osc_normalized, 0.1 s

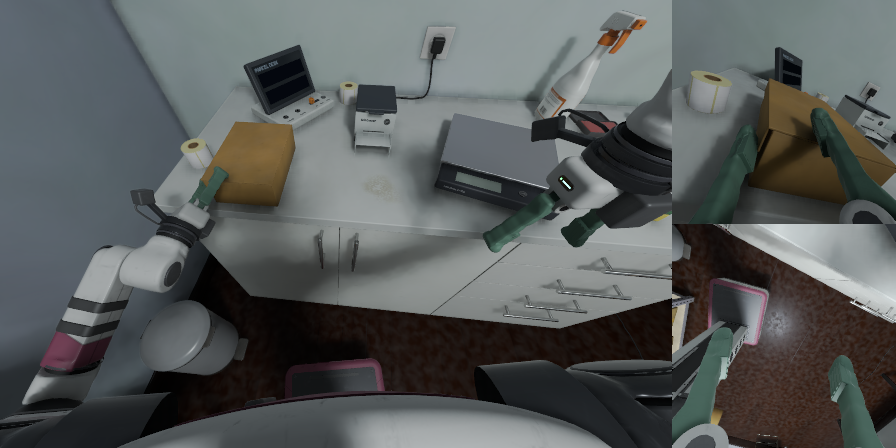R 270 -287 156, 0 0 -100, 0 -100 0, 100. L 511 240 65, 97 -24 4, -22 -76 62, 56. Camera 122 -5 423, 58 -4 -81, -7 -100 0

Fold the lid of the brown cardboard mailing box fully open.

[0.000, 0.000, 0.000, 0.000, 0.000, 0.000, -1.00, 0.000, 0.000, 0.009, 0.041, -0.016, -0.001, 0.06]
